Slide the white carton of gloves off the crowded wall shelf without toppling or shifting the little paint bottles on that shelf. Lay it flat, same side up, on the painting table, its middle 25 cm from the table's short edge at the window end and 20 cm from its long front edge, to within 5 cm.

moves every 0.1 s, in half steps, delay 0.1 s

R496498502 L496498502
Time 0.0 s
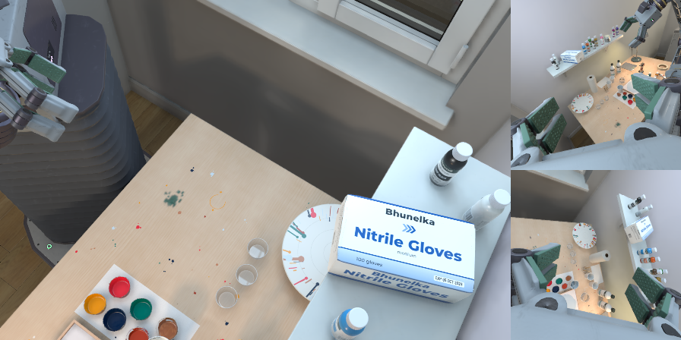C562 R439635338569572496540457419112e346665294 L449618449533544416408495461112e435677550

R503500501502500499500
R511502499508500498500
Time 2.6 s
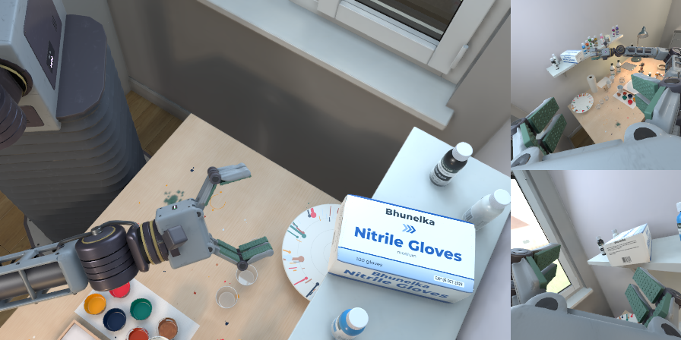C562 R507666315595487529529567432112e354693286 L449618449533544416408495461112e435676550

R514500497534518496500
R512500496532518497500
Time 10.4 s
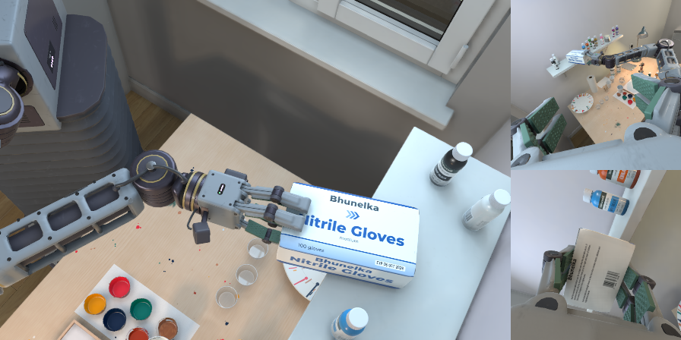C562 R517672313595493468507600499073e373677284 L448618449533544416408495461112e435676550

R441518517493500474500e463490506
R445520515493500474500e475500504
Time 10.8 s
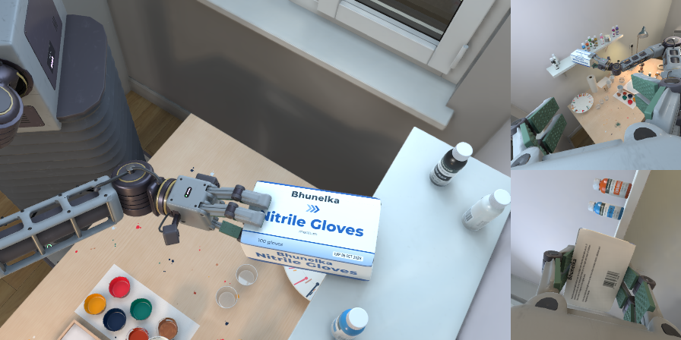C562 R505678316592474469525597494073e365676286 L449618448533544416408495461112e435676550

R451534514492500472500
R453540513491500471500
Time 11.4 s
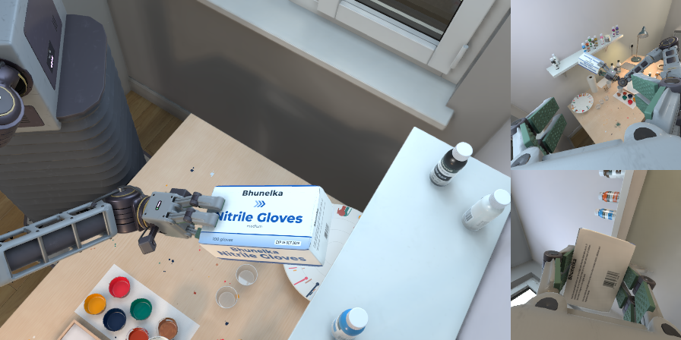C562 R491696321584453474546588491073e369677285 L449618448533544416408495461112e435676550

R485598532502492512500
R492602533502490521500
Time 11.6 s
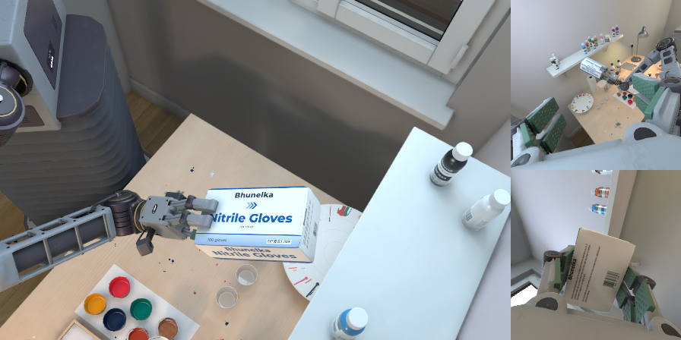C562 R489707324587458476542590493073e372678284 L449618449533544416408495461112e435676550

R494602537503490523500
R492600540503492523500
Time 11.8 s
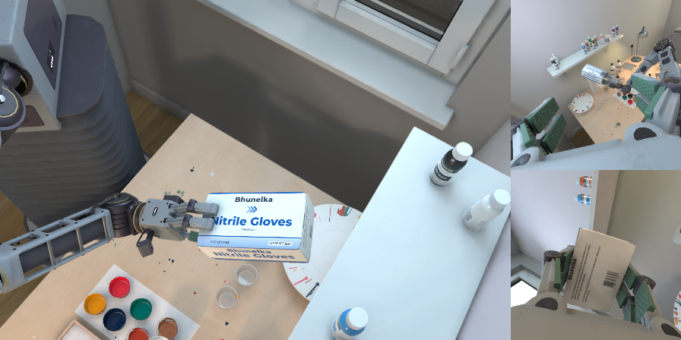C562 R489718328592467479533594496073e375679284 L449618449533544416408495461112e435676550

R485598549502492521500
R474594554502492517500
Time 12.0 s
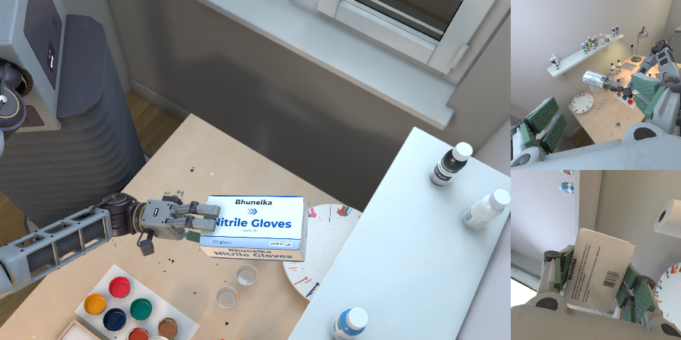C562 R488729332595477482523597498073e379682283 L449618449533544416408495461112e435676550

R466588560500490513500
R460582561499490512500
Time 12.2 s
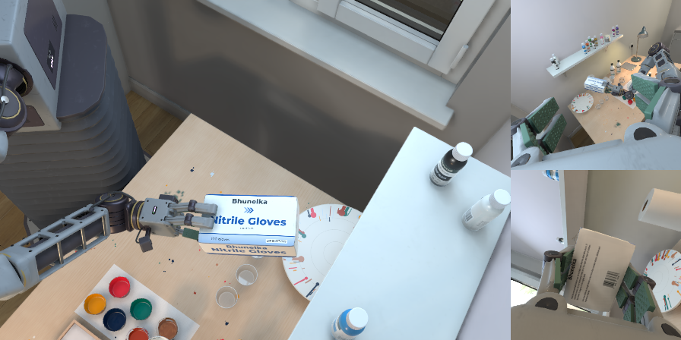C562 R484740338597483485517598499073e383686283 L449618449533544416408495461112e435676550

R455576564501492511500
R451572566501492511500
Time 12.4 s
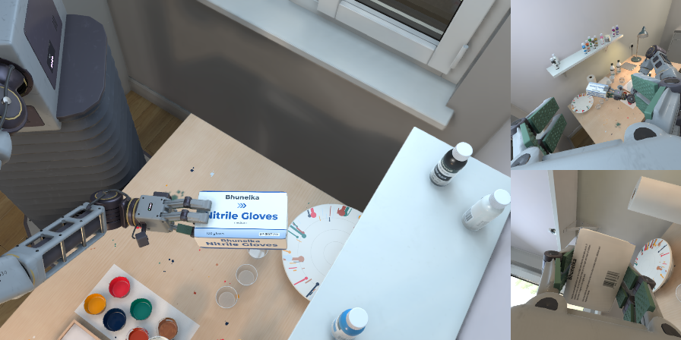C562 R480748345599488487512599500073e387691283 L449618449533544416408495461112e435676550

R447570571501492511500
R446568569499492512500
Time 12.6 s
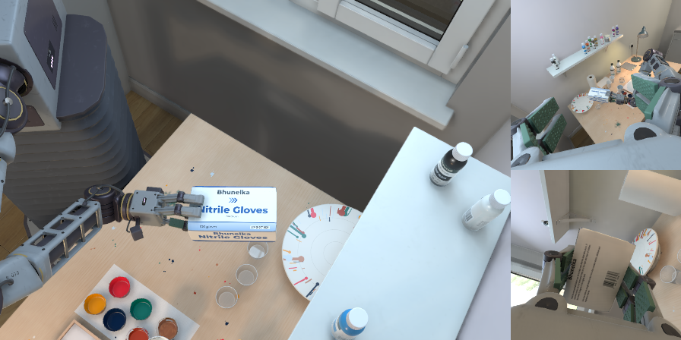C562 R474756352599494490506600500073e391697283 L449618449533544416408495461112e435676550

R443568572500494513500
R443566572498494514500
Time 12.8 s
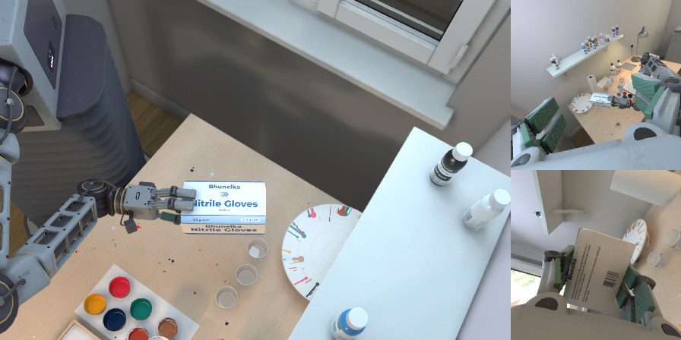C562 R468764359600500492500600500073e394703285 L449618449533544416408495461112e435676550

R443566572499494516500
R447564571499496516500e538578525
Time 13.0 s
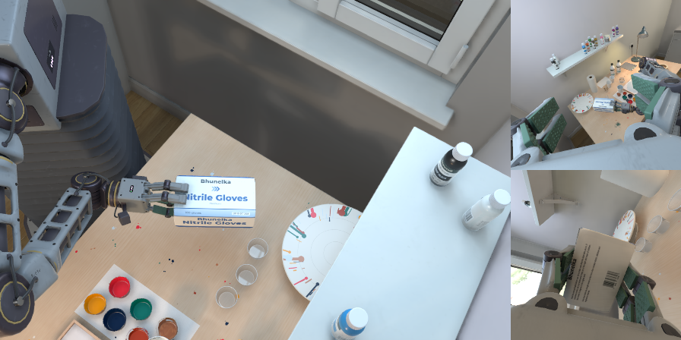C562 R462771366600507494493600500073e397711286 L449618449533544416408495461112e435676550

R449568571501498515500e543586534
R456568568500500513500
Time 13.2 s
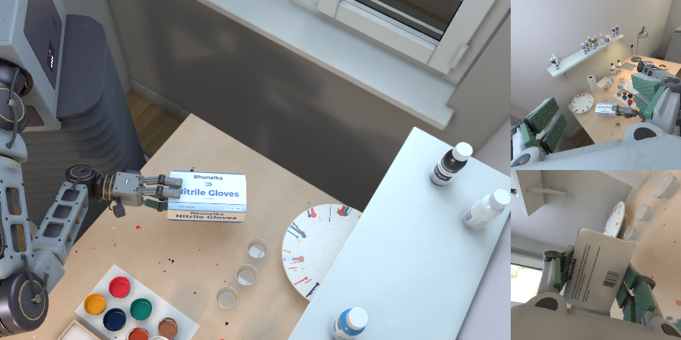C562 R457779373599514495486599500073e402720290 L448618449533544416408495461112e435676550

R469564557499504512500
R482554543499506507500
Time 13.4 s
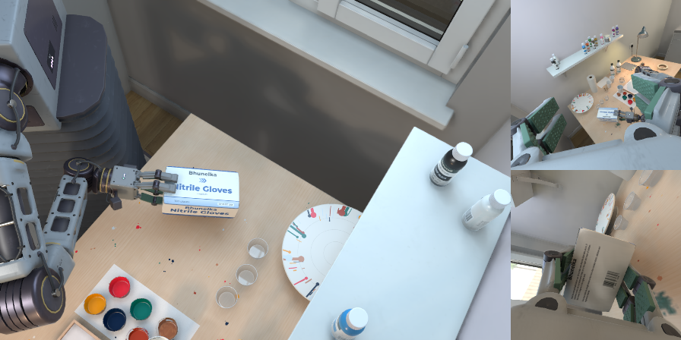C562 R453787379598521493479598500073e405729294 L449618449533544416408495461112e435676550

R491536527501506502500
R498522514502506499500
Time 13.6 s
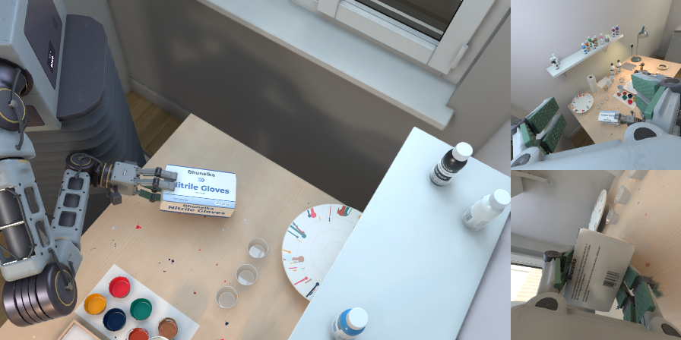C562 R453792382597523491477597500073e406734298 L449618449533544416408495461112e435676550

R499508507
hold
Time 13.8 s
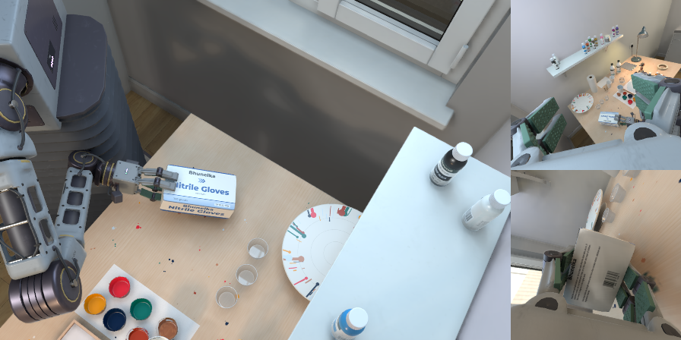C562 R453793383596524489476597501073e407736299 L449618449533544416408495461112e435676550

hold
hold
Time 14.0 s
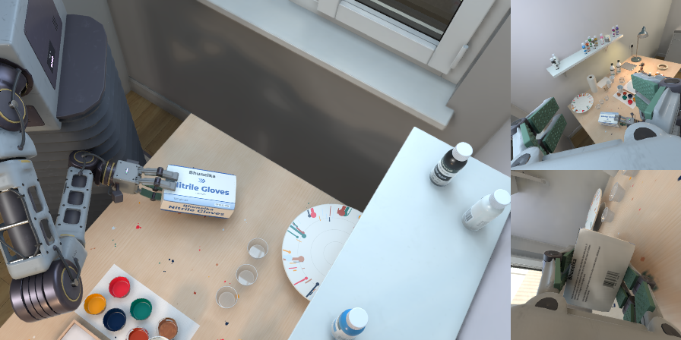C562 R453793383596524489476597501073e407736299 L449618449533544416408495461112e435676550

R497504499
R496514500
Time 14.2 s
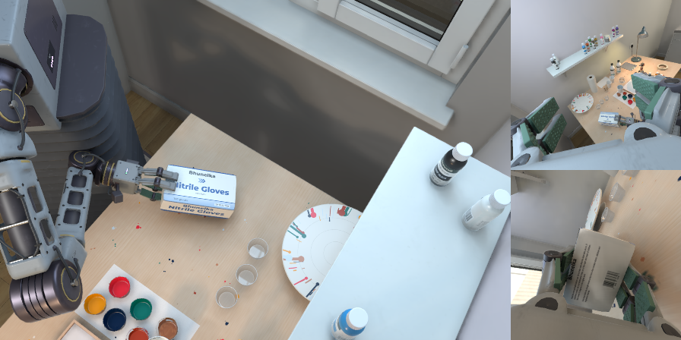C562 R453794383596524489476597501073e407737299 L449618449533544416408495461112e435676550

R496520500
R496516500
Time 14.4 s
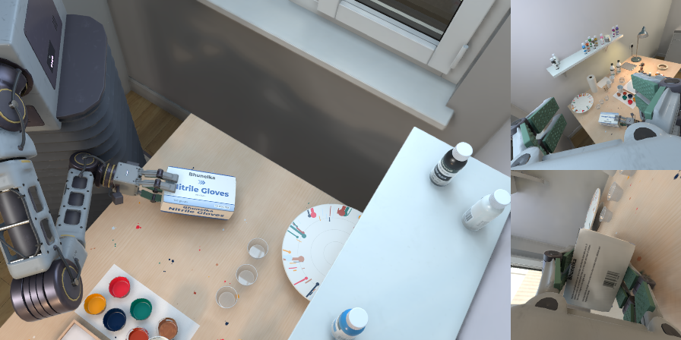C562 R453797383597524489476597501073e407738300 L449618449533544416408495461112e435676550

R496512500
R496506502498500496516
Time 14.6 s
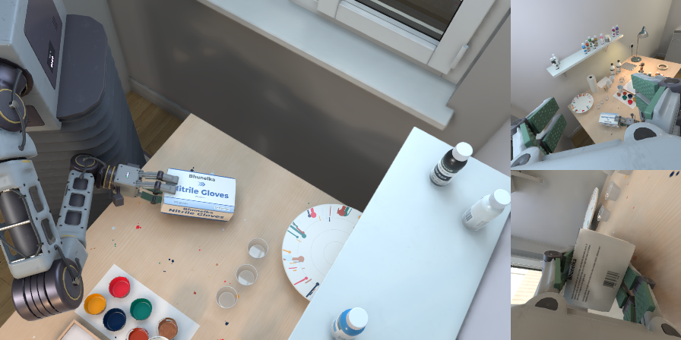C562 R452798383597523489477597501073e407739301 L449618449533544416408495461112e435676550

R503504501499500503500
R509504500499498512529
